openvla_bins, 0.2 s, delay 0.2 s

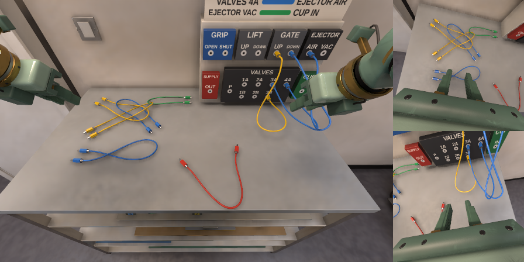R 256 -61 392, -5 16 99, 100 -6 7, 31. L -310 -75 390, 9 21 97, 99 4 -10, 31. Base. Head 0 46. Camera 1286, 0 -70 -72

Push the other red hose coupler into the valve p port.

111 136 142 127 131 130 72 178 124 135 109 131 108 71 128 128 128 128 128
